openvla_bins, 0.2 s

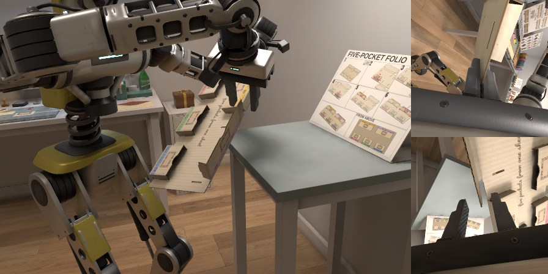R 77 -72 671, 15 61 78, -89 -26 37, 35. L 81 -150 856, -43 76 -49, -53 -65 -54, 1. Camera 1191, -6 -94 -33

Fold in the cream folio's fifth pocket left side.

129 129 130 128 129 127 0 128 128 128 128 128 128 0
